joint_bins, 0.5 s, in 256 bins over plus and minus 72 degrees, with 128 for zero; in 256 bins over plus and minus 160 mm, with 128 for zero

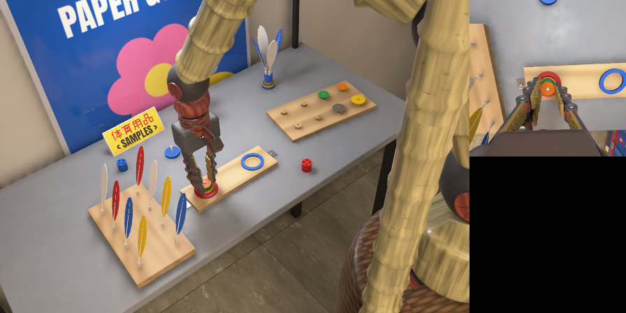R joints -33 22 37 90 0 31 15, 498 300 50, 0 0 -100, 29 -96 0, 26. Torso joints 285. Base. Camera -275 441 873, 69 -20 -70, -34 -94 -7

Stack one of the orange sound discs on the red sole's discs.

128 128 128 128 128 128 128 72 128 128 128 128
